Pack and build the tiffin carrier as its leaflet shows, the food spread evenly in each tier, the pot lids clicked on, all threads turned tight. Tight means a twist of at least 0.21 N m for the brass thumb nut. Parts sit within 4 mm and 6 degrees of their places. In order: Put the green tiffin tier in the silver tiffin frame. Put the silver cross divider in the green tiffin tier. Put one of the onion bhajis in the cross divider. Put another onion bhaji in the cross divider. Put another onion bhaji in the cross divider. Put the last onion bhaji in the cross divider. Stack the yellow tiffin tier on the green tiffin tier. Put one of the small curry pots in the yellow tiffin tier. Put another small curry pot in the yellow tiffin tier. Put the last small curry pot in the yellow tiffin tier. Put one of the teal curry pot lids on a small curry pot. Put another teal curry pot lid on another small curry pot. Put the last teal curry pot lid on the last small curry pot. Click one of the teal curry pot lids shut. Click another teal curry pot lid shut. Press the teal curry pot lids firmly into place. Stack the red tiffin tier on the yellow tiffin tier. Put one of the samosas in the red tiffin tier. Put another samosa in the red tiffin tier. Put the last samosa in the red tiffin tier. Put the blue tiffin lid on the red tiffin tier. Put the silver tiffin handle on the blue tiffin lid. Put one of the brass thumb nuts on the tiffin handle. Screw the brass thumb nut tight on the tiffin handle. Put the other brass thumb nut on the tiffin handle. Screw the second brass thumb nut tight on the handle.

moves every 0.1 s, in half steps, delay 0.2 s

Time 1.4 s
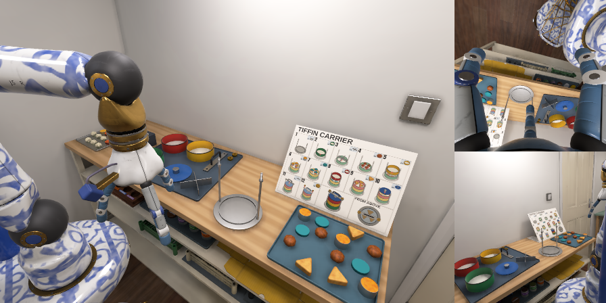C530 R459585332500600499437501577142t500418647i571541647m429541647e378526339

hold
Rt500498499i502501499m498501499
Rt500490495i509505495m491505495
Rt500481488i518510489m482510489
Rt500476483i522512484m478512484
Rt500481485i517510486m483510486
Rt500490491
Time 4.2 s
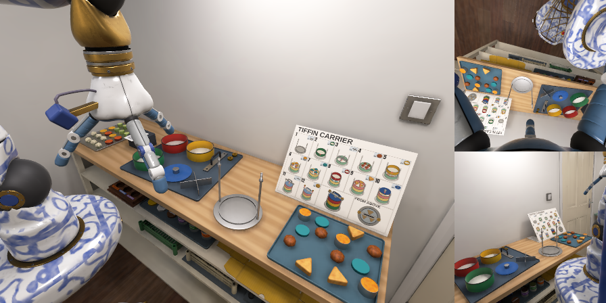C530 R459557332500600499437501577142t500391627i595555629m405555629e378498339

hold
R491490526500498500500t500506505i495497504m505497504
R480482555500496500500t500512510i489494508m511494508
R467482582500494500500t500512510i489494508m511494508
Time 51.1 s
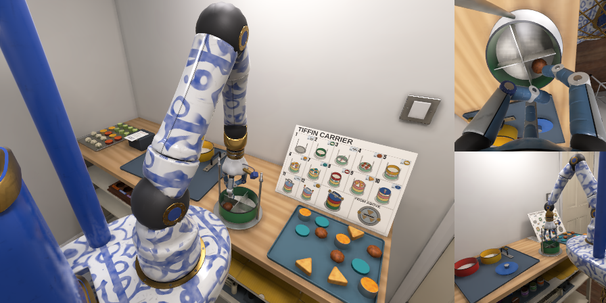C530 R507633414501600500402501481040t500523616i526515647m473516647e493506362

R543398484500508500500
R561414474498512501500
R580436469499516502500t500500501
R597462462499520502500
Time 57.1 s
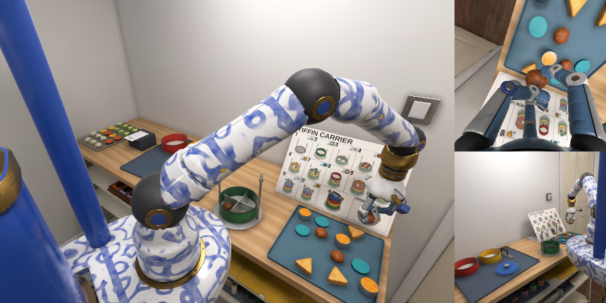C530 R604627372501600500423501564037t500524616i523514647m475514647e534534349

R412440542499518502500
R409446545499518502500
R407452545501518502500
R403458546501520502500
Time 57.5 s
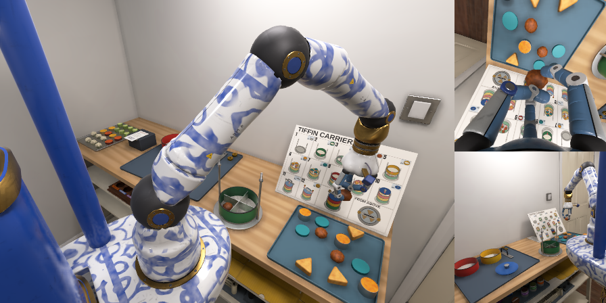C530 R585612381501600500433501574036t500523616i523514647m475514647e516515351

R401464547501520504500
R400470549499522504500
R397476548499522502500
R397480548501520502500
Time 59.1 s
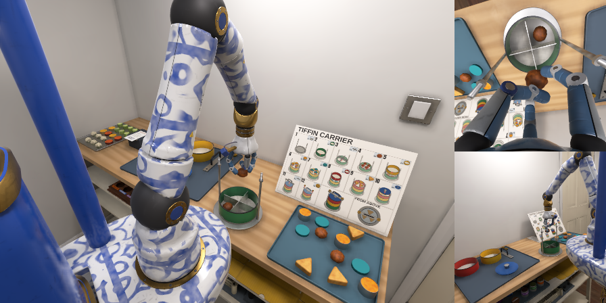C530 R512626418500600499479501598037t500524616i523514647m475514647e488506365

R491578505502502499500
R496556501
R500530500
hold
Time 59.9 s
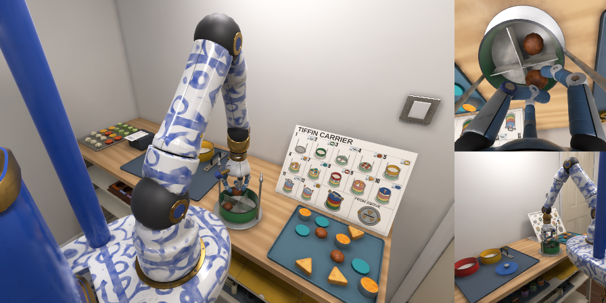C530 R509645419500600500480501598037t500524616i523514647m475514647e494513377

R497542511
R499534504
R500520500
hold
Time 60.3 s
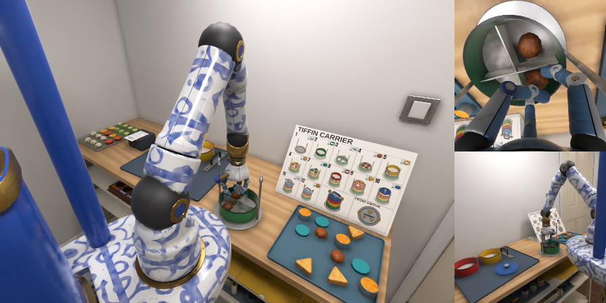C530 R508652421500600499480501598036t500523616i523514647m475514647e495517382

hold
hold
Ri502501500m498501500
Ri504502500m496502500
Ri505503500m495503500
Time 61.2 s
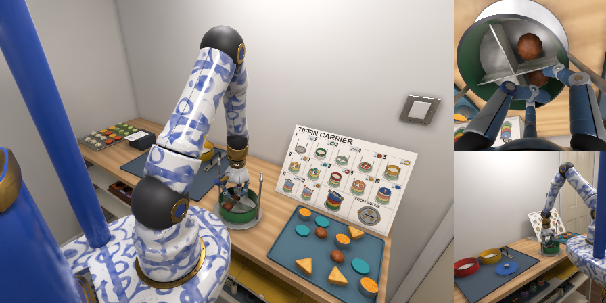C530 R508653421500600500480500598042t500524615i526516647m472517647e496519384

hold
hold
R500472494
R501442487
R504414484t500500499i499499500m502500500
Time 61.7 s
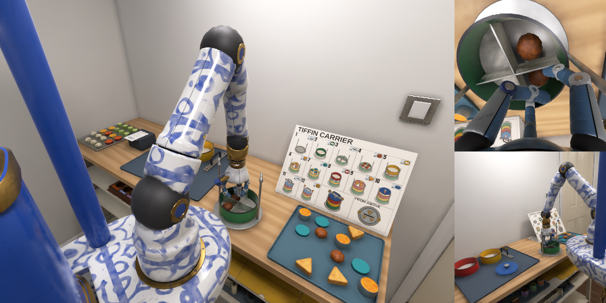C530 R508653421500600500480500598041t500523615i526516646m472516647e496519384

R508400485500502500500m502501500
R511412488501504502500t500500501i499499500m501501500
R509452493
hold
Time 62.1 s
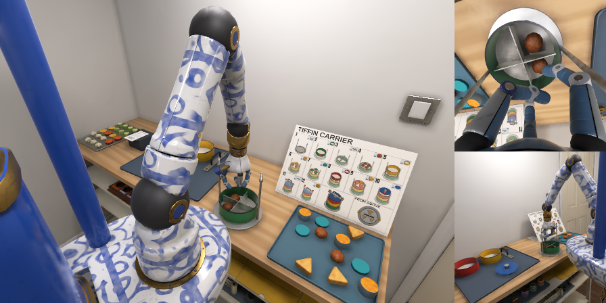C530 R509637418501600500481500598040t500523614i526515646m473515647e491509372

R501500502
Rt500500499
hold
R503488497500502500500
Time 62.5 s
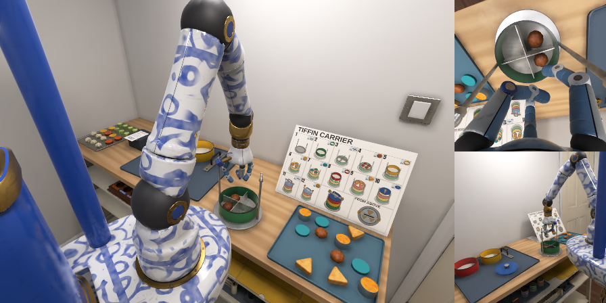C530 R510631417500600500482500598040t500523616i526515646m473516647e490507367

R507474494500504500500t500500501
R508464491500504500500
R510460491498504501500
R522446483498510501500
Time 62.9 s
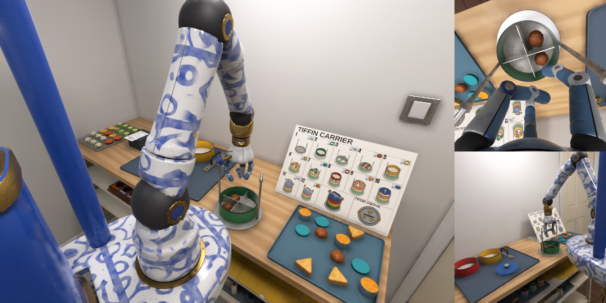C530 R511628417500600500483500599040t500524615i526515646m473516647e489506365

R540424472500518500500t500500499
R554418457500524500500
R564426448500530500500
R575446443498534501500t500499501
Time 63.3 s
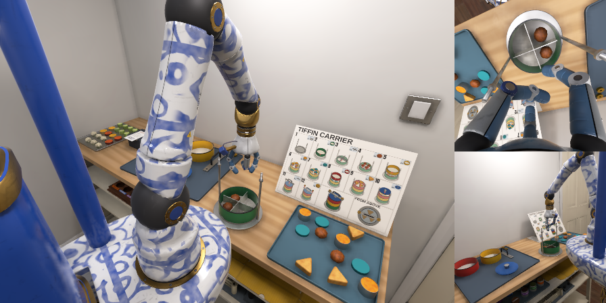C530 R517614412500600500493500600040t500524616i526515646m473516647e483501355

R582464439498536501500
R584482437498538501500
R583498435499538498500
R583510435499538498500t500500499
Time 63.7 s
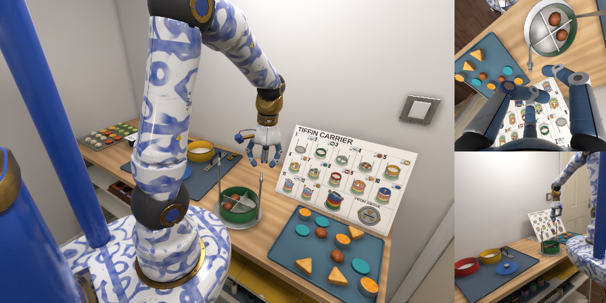C530 R533604399499600500518500598040t500523616i526515646m473516647e483500350

R583520435499538498500t500501498
R585530434498538501500t500500499
R583538435498538499500
R580546438499536498500t500500502
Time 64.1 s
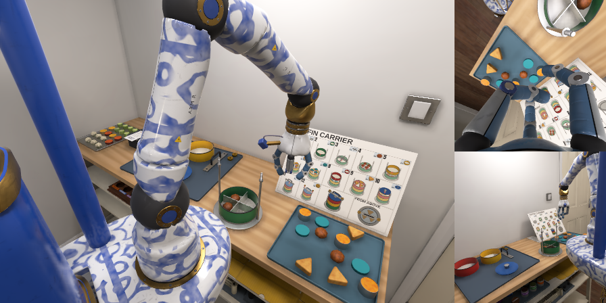C530 R548606387500600500541500591040t500523615i526515646m473516647e488501350

R576554439499534498500
R571566444499532498500t500500501
R567576450499530498500t500500499
R560584454499526498500t500500498
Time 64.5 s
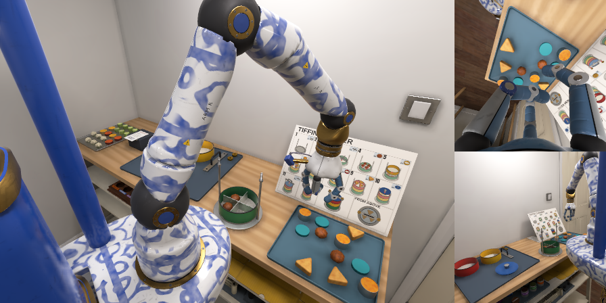C530 R564615373499600500563501577040t500523616i526515646m473516647e501506351

R551592460499524498500t500500499
R539596470499518496500
R527598480499512496500t500500501
R517584487501508498500
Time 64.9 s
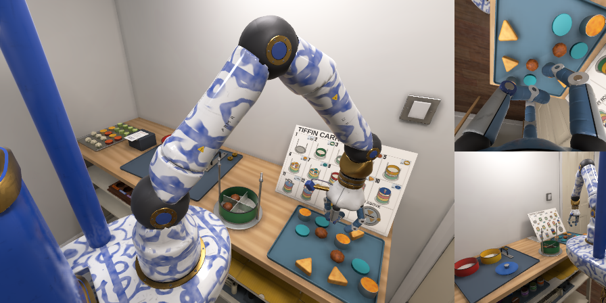C530 R577633363499600500578501563040t500523615i526515646m473516647e517516353

R507564496t500500501
R502540499t500500499
R500516500499500498500
R500502500
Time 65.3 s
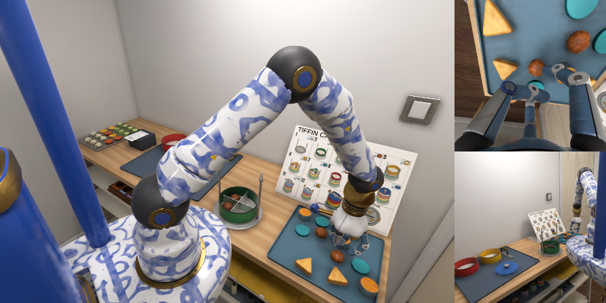C530 R581651360499600500582501558040t500523616i526515646m473516647e528527353

Rt500500501
hold
hold
hold
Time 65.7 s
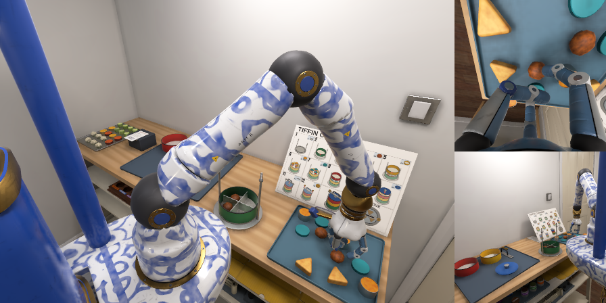C530 R581652360500600500582500558040t500523615i526515646m473516647e528527354

R498500501t500500499
Rt500500498
Rt500500499
Rt500500501
hold
R500504500
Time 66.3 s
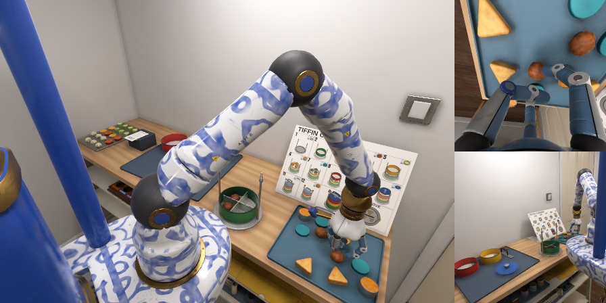C530 R581652360500600500582500558040t500523615i526515646m473516647e528527354

R501520502
R501532502t500500499
R502534501t500500498
R502528499t500500499
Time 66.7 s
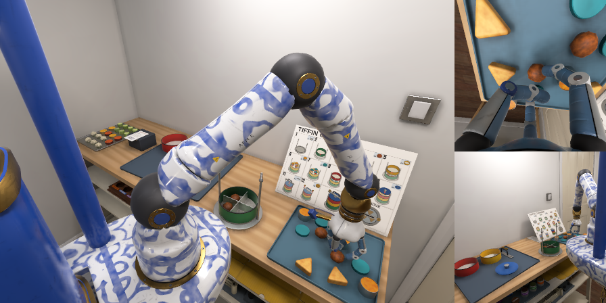C530 R581656360500600500582500558040t500523616i526515646m473516647e530530354

R500516500t500500501
hold
hold
hold
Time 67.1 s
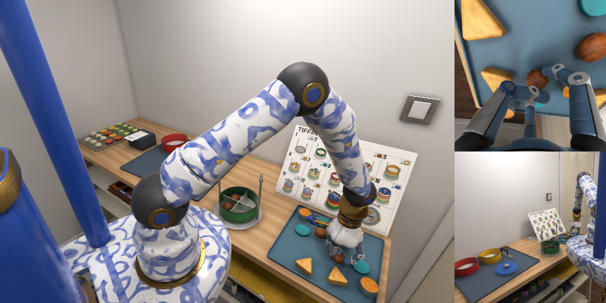C530 R581660360500600500582500558040t500523616i526515646m473516647e532532355

Rt500500499i497498500m504498500
Rt500500498
Rt500500499m504498500
Rt500500501i496499500m506497499
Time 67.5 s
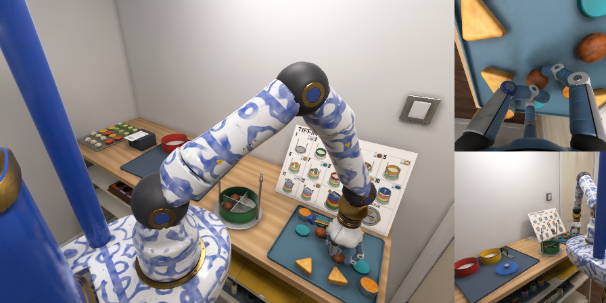C530 R581660360500600500582500558038t500523615i525514647m474515647e532532355

Ri495499500m507497499
Ri493498499m508497498
Ri492499498m509497497
Rt500500499i491499497m509498497
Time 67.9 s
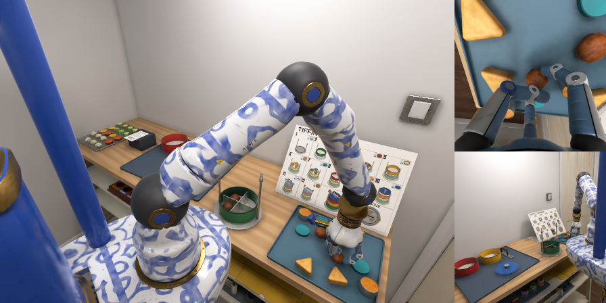C530 R581660360500600500582500558037t500523616i525513647m475513647e532532355

Ri491500497m509499497
hold
hold
hold
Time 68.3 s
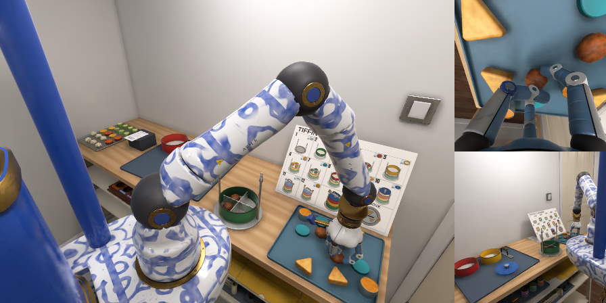C530 R581660360500600500582500558036t500523615i524513647m476513647e532532354

R499470502
R495438504
R486412510500502500500
R476400517500504500500
R468398526500506500500
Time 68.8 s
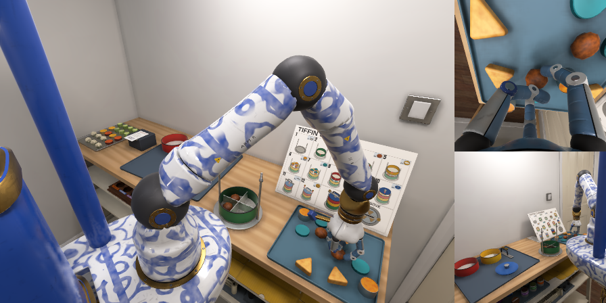C530 R580652361500600500582500558036t500523615i524513647m476513647e526525354

R459400532501508502500
R449408541501508502500
R443414548501510502500
R436422552499512502500
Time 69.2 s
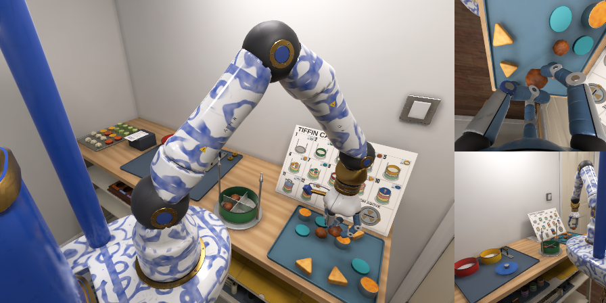C530 R573630367501600500584499554036t500523615i524513647m476513647e510512354

R430428555499512502500
R427436558501512502500
R422444562501514502500
R418452563501514502500
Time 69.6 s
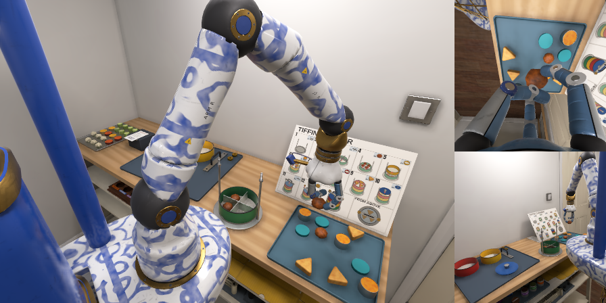C530 R560615378501600500588499547036t500523615i524513647m476513647e495504353

R415458568501514502500
R413468568501514504500
R413474568499514504500
R413482568499516502500
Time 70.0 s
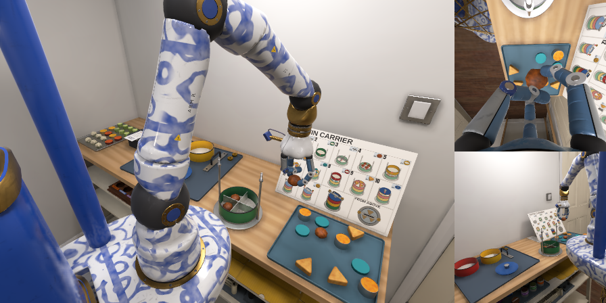C530 R545606390501600500592499539036t500523615i524513647m476513647e485501352

R413492568501516502500
R417512565501514502500
R422536562501514502500
R441566548500510500500
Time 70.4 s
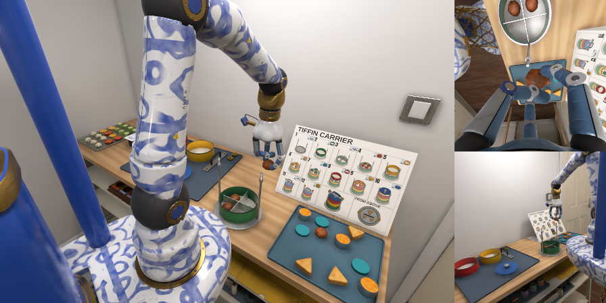C530 R525602406500600500596500527036t500523615i524513647m476513647e478500352

R461590532502506499500
R480606516
R493610504502502501500
R500608500
